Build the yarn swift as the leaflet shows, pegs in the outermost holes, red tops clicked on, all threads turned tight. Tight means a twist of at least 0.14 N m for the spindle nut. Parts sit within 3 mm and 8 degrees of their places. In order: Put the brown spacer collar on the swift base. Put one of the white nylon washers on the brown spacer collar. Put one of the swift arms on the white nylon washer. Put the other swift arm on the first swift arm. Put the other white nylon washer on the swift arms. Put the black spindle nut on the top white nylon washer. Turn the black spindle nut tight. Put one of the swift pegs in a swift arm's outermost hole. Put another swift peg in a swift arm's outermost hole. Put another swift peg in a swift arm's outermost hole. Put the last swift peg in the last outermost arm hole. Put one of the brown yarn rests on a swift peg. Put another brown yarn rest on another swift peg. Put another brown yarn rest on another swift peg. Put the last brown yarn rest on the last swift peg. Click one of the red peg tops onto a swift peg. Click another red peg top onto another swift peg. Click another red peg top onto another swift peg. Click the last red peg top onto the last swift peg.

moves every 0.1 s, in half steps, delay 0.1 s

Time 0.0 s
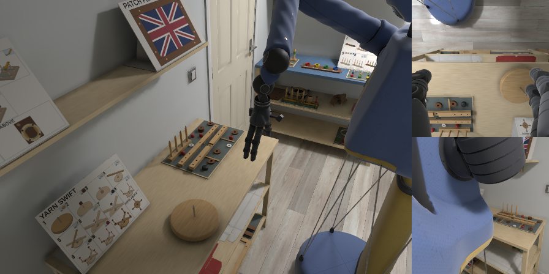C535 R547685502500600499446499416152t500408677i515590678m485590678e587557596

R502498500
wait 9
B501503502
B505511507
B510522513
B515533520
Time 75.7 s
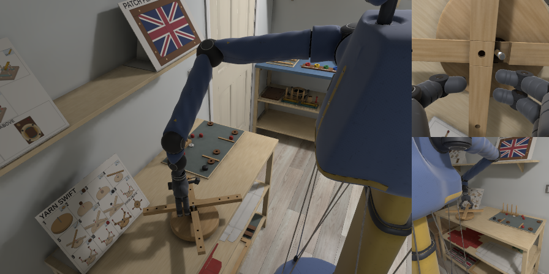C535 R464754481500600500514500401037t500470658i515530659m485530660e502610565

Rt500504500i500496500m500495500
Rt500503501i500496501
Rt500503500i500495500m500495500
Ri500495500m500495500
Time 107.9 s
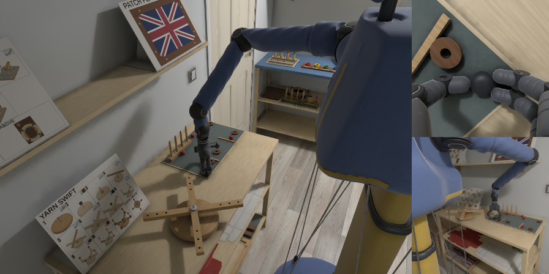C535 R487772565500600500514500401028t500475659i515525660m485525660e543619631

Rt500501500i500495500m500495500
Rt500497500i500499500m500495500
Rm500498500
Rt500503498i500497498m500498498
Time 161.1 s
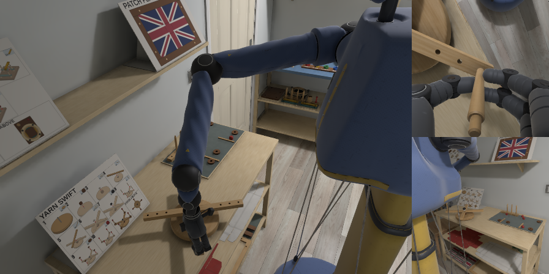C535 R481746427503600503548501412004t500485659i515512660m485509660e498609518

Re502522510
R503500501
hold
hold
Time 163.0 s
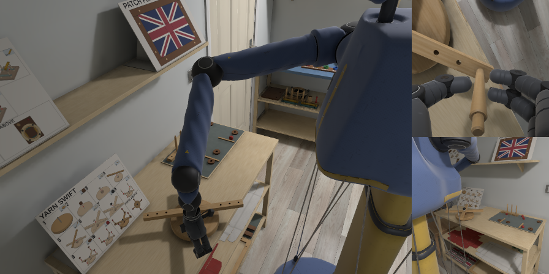C535 R481747426502600502548501412024t500476659i515522660m485522660e498612519

R503456501
R502428499
R503412501t500499499i500501500m500502500
R500392504e495430519
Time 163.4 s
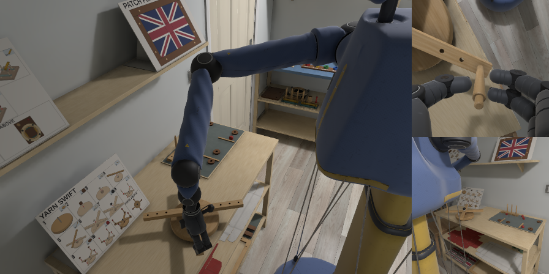C535 R481737426502600502548501412024t500476659i515522660m485522660e497604522

R499388518500502500500t500499500e494424531
R489416555500512500500
R482454598500520500500e500454594
R476484624500528500500e504450603
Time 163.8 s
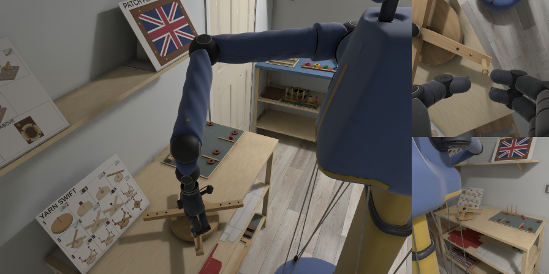C535 R479717437501600502542501409026t500475659i515523660m485524660e497591534

R475502629502532499500e507476606
R478510625502536499500e510502609
R479518623500538500500e517520613
R475520622500542500500e520518607
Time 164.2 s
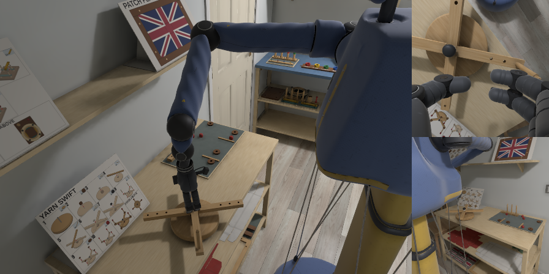C535 R473719464501600501517501402026t500475659i515523660m485524660e499588557

R479526621500544500500
R476520620503546501500
R479528621503546501500
R476528620501548502500e532524593
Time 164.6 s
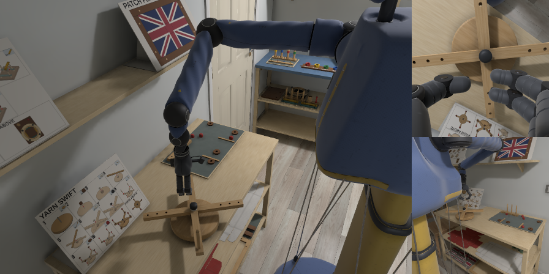C535 R469725490502600501485501401026t500475659i515523660m485524660e505593579

R476530620501550502500
R475530618501550502500
R477530617501550502500
R479532616503550501500e540526572
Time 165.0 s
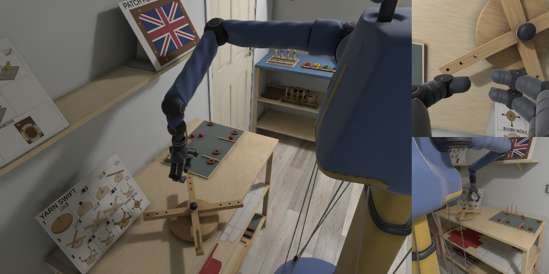C535 R464731512501600500454501411026t500475659i515523660m485524660e514599597

R477532617503548501500e544538570
R477534617501548502500
R478538619501548502500
R476534615501546502500
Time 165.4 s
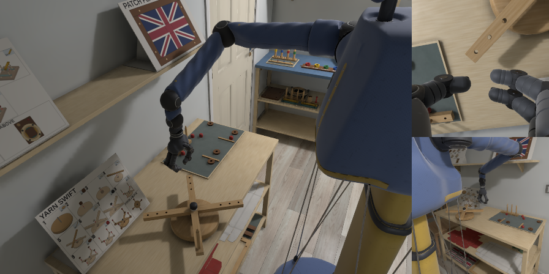C535 R459738537501600500426501433026t500475659i515523660m485524660e524606612

R478536614501544502500
R478538614501542502500e535528541
R478540614501538502500e532528534
R476538615502536504500e531530530
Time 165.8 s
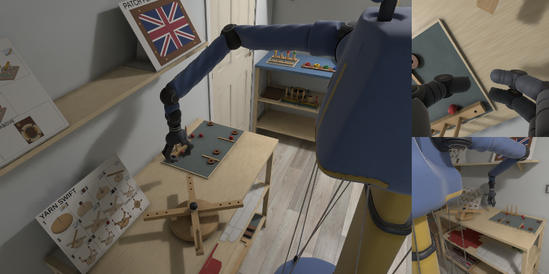C535 R453748565501600500407501462026t500475659i515523660m485524660e531612621

R477540613501532502500e525530522
R482540598501526502500e516530512
R483534577501520502500e511528506
R492528552502512504500e508524503
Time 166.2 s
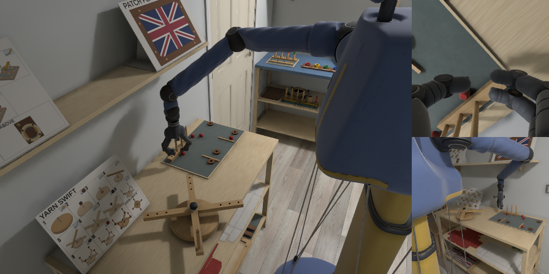C535 R449756584501600499402501480026t500475659i515523660m485524660e536617624

R496520530501506502500
R499508512
R502500499503502501500
hold
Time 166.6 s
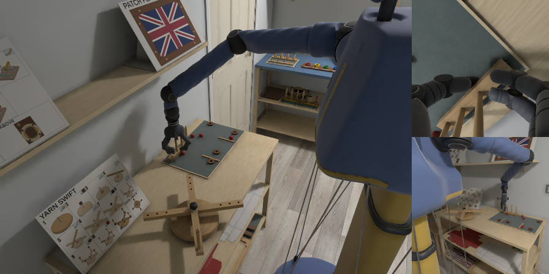C535 R448760590500600499401500484026t500475659i515523660m485524660e537619625

R501496497
R501498502
R500496509
R498494520
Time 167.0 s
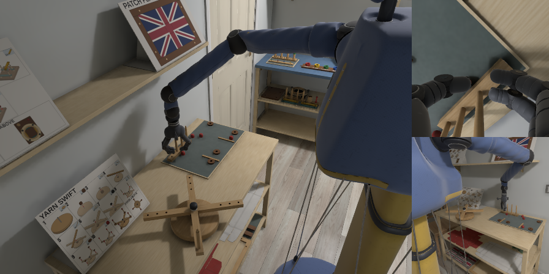C535 R448760591500600500401500485026t500475659i515523660m485524660e537619625

R495496533
R495500539
R496504537
R497502532
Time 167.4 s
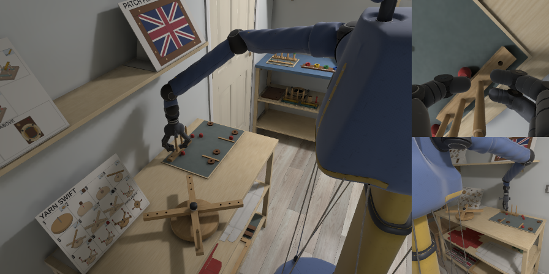C535 R447760598500600500401500485026t500475659i515523660m485524660e538619626

R498500520
R499500512
R500500504
R501498502t500505500i500496500m500496500
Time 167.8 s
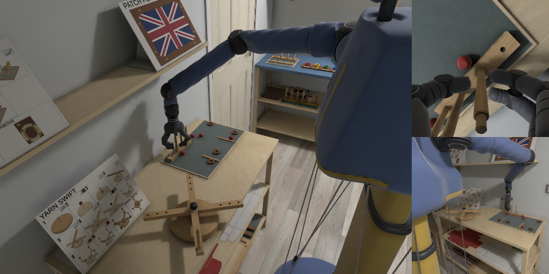C535 R446761603500600500401500485026t500475659i515523660m485524660e538620626

Rt500506500i500495500
Rm500496500
Rt500504500i500495500m500495500
Ri500495500
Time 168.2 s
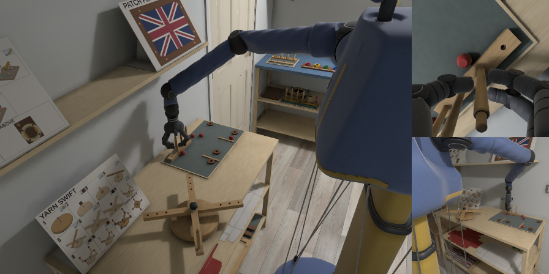C535 R446761603500600500401500485016t500481659i515518660m485519660e538620626

Rt500503500i500495500m500496500
Rt500503500i500495500m500495500
Rt500504500i500495500
Rt500504500i500495500m500496500
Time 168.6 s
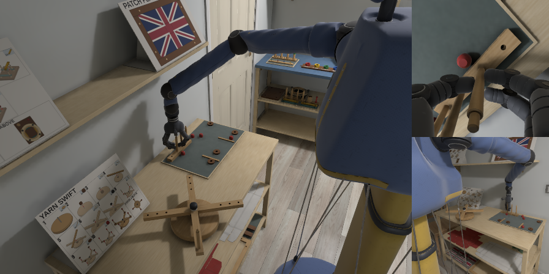C535 R446761603500600500401500485008t500484659i515513660m485514660e538620626

Rt500499500i500501500m500495501
Ri500501499
Rt500498499m500495500
Rt500503499i500497499m500500499
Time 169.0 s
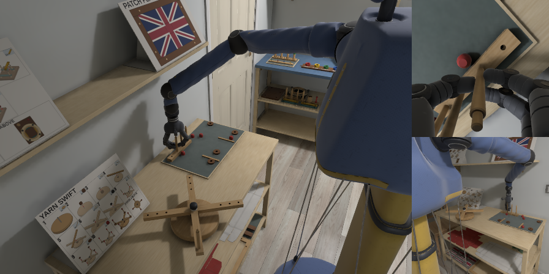C535 R446761603500600500401500485007t500483659i515514660m485509661e538620626

Rt500504498i500496499m500500498
Rm500501499
hold
hold
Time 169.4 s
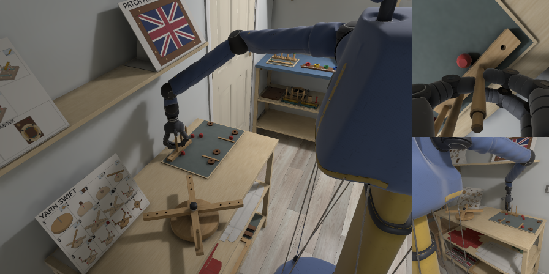C535 R446761603500600500401500485004t500485658i515513660m485509659e538620626

hold
hold
R503494497
hold
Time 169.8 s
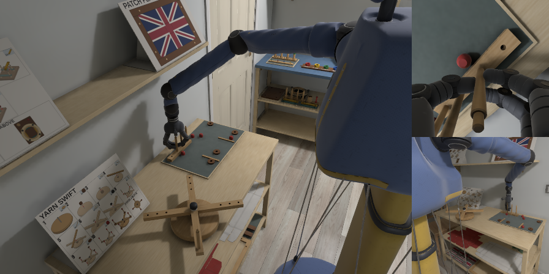C535 R446761603500600500401500485004t500485658i515513660m485509659e538620626

R500496496
hold
hold
R504486498
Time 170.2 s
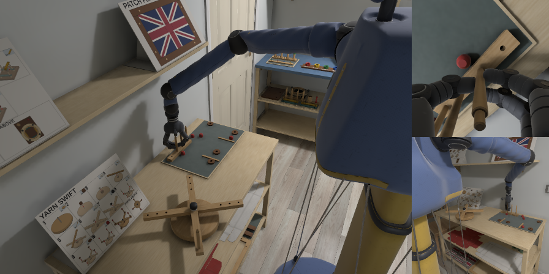C535 R446761603500600500401500485004t500485658i515513660m485509659e538620626

R503476497
R502468495e496484500
R501466487
R496474460
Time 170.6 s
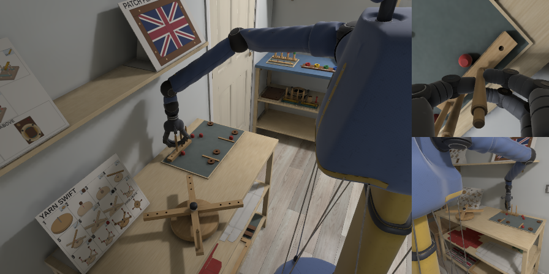C535 R446756602500600500401500485004t500485658i515513660m485509659e538616627

R495488428
R491498399e464512457
R489496385500498500500e459510450
R487492381500496500500t500502500i500496498e457510447
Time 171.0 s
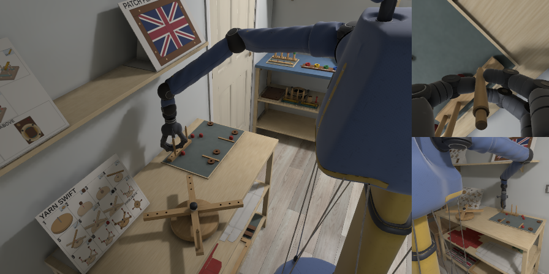C535 R444755583500600500401500484004t500485658i515513660m485509659e533617621

R487488381500496500500e458510444
R485484380500494500500e456508439
R484480383500492500500e454504435
R485480380500490500500e455504432
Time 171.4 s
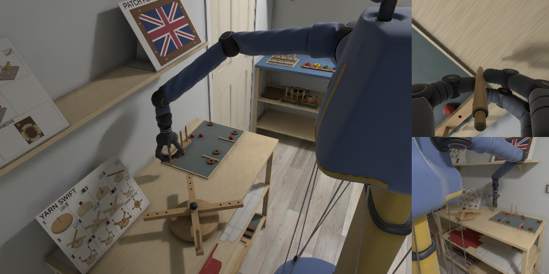C535 R440752559500600500402500480004t500485659i515513660m485509659e524617610

R485476380500490500500e456500430
R484476383500490500500e457498427
R484474383500488500500e457500423
R484474383500488500500e458500418
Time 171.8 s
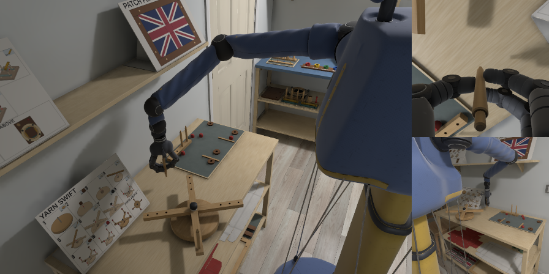C535 R437748535500600500404500473004t500485659i515513660m485509659e515616595

R483474381500488500500e461498415
R483476381500488500500e464498413
R484474383500488500500e464498409
R482474384500488500500e466496403
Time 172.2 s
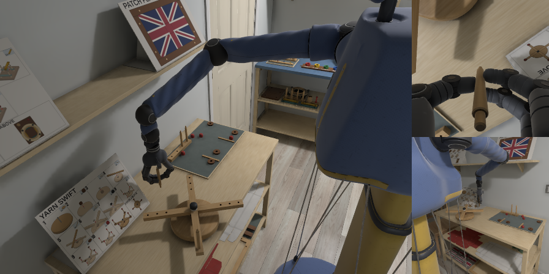C535 R433743510500600500407500464004t500485659i515513660m485509659e507615578

R483476385500488500500e470496402
R484478383500490500500e471498395
R484482383501490502500e479500396
R486484393501490502500e482502399
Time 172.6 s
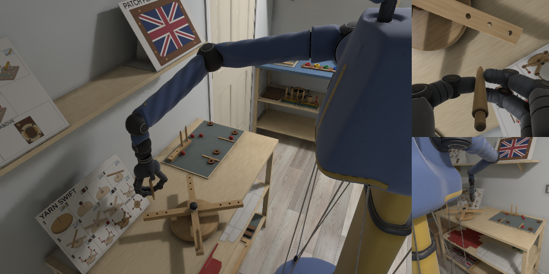C535 R428739484500600500410500456004t500485659i515513660m485509659e501614557

R489490411500490500500e490504413
R492494436e495506434
R495496459499496503500
R498496481
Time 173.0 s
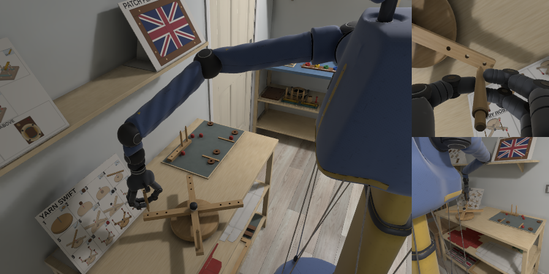C535 R426738472500600500412500452004t500485659i515513660m485509659e499614544

R501496493
R502498499500500500500
R504498498
hold
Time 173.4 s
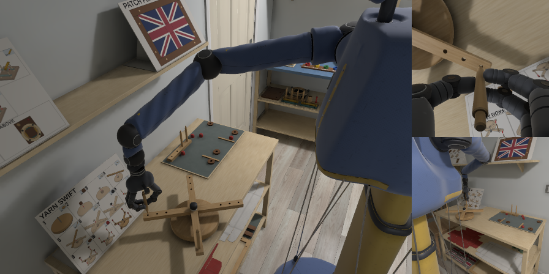C535 R426738472500600500412500452004t500485659i515513660m485509659e499614543

R501504497497500499500
R500510500
R500510500497500499500
hold
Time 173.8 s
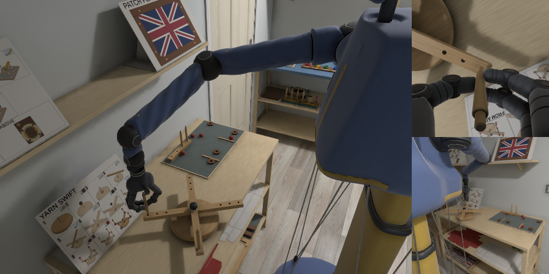C535 R426740472501600498412500452004t500485659i515513660m485509659e499615543

R502500499
R502502499
R502502499
hold
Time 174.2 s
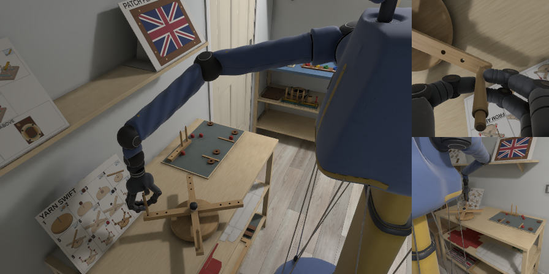C535 R426740472501600498412500452004t500485659i515513660m485509659e499616543

hold
R502502499
R500506500
R498508501
R500508500
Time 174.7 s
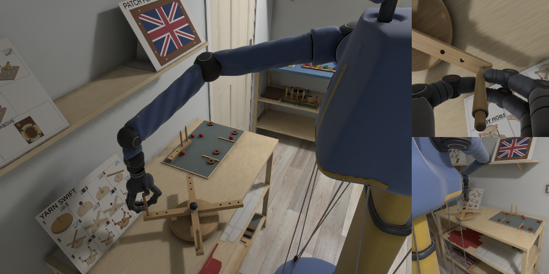C535 R425742472501600498412500452004t500485659i515513660m485509659e499617543

R502510499
R504512498
R503512497
R503512497
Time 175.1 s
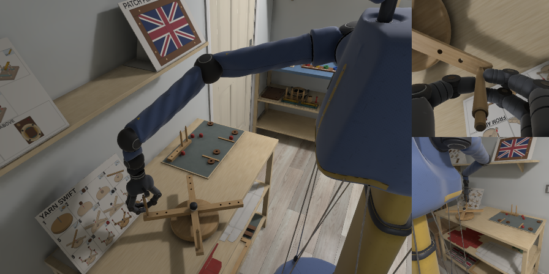C535 R425745472501600498412500452004t500485659i515513660m485509659e499619542

R502508499
R502506499
hold
hold
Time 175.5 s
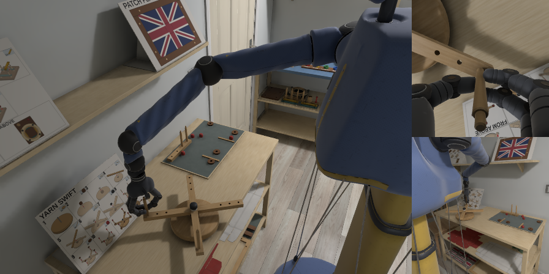C535 R425747472501600498412500452004t500485659i515513660m485509659e500620542

hold
hold
Rt500501500i500498499
Rt500499500i500499500
Rt500498500i500502500m500502500
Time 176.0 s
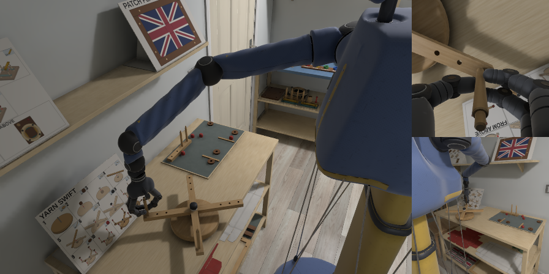C535 R425747472501600498412500452004t500485659i515513661m485509659e500620542

Rt500497500i500503500m500503500
Rt500496500i500504500m500505500
Rt500493500i500508500m500510501
Rm500510501
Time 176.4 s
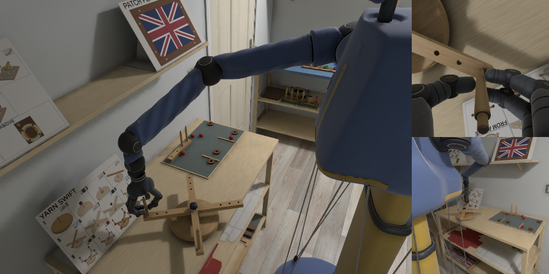C535 R425747472501600498412500452013t500480659i515517661m485514659e500620542

Rm500508501
hold
Rm500502500
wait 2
Ri500500499
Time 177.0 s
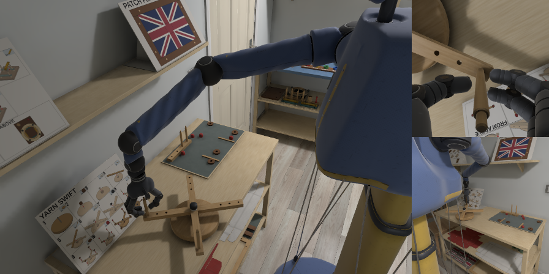C535 R425747472501600498412500452024t500476659i515522660m485522660e500620542

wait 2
R502478499
R502456499
R502428499e492456508
R504412498
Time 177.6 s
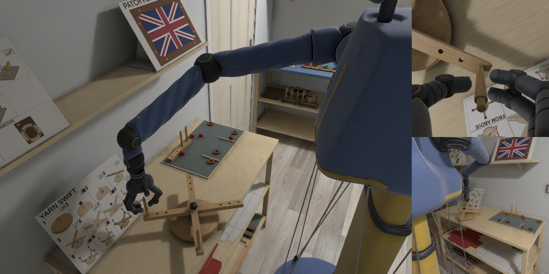C535 R425736472500600498412499452024t500476659i515522660m485522660e499615544

R502392499
R505390507t500499500i500501500m500501500e495434518
R518430542e500430544
R533484581501504497500e507436571
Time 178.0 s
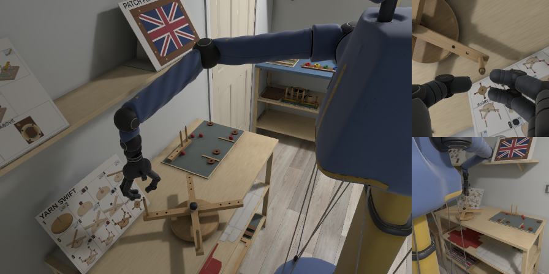C535 R428719478500600498412499452025t500475659i515523660m485523660e499600552

R544522610501506497500e518468590
R545530613499508498500e522496600
R542532615499508498500
R544540610499508498500
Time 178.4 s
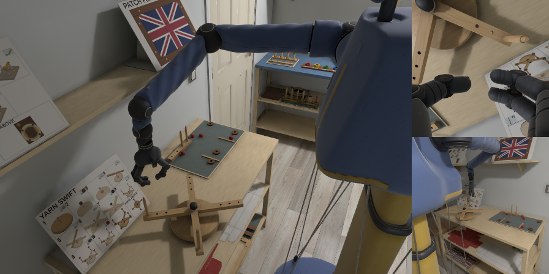C535 R436726501500600498410499457026t500475659i515523660m485523660e503596573

R540536607502510499500
R537534606502510499500e534516583
R538536608502510499500e539518584
R536536608500510500500e540520583
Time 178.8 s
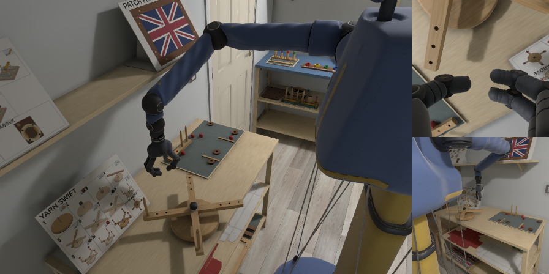C535 R443733521500600499407500463026t500475659i515523660m485523660e511600592

R535536611500512500500e548532586
R533538610502512499500e550538579
R532538608502510499500e548530571
R529536612502510499500e549520568
